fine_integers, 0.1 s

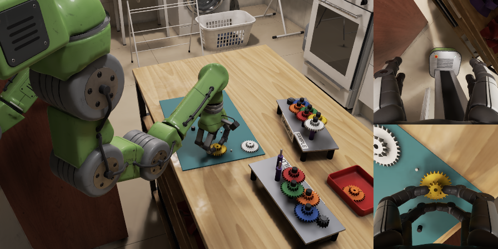R 500 -263 22, 0 0 -100, -97 22 0, 21, tips 18 -18 130, 18 19 130, -18 6 130, -18 -5 130. L 363 138 106, 0 0 -100, 0 -100 0, 126, tips 18 74 147, 18 -74 147, -18 -74 147, -18 74 147. Base. Camera -285 -589 762, 70 37 -61, 44 -90 -4
50006,-26303,2243,-19585,24562,-58,2079,1850,-1792,12991,1842,1887,12986,-1842,637,12995,-1842,-514,12984,36294,13850,10573,-31413,-1,35,12610,1842,7401,14657,1842,-7409,14653,-1842,-7409,14653,-1842,7409,14653,0,0,0

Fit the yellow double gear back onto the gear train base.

49582,-27147,5036,-19540,24604,-38,632,1848,-945,12566,1842,623,12375,-1842,-565,12269,-1842,612,12279,36267,13841,10581,-31416,-1,15,12610,1842,7402,14656,1842,-7410,14652,-1842,-7410,14652,-1842,7410,14652,-1,-2,1
